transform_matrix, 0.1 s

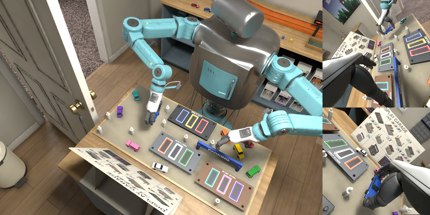R 514 -123 969, 0 0 -100, 98 21 0, 68, tips 15 5 125, 21 88 125, 4 89 125. L 471 249 1049, 0 0 -100, -62 78 0, 96, tips 15 12 123, 21 -106 124, 4 -106 125. Base. Camera 1009 279 1910, -48 -35 -81, -62 79 2
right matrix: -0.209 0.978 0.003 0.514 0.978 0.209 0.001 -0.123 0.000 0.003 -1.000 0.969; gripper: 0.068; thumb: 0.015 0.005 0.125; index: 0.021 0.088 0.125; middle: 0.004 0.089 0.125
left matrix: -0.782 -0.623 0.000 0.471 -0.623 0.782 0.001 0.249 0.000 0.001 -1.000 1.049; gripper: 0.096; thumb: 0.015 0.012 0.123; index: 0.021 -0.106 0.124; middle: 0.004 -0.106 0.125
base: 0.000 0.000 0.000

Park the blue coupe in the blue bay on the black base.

right matrix: -0.163 0.987 -0.006 0.458 0.987 0.163 0.000 -0.088 0.001 -0.005 -1.000 0.967; gripper: 0.053; thumb: 0.015 0.013 0.125; index: 0.021 0.083 0.125; middle: 0.004 0.086 0.125
left matrix: -0.783 -0.623 0.000 0.471 -0.623 0.783 0.001 0.249 -0.001 0.000 -1.000 1.049
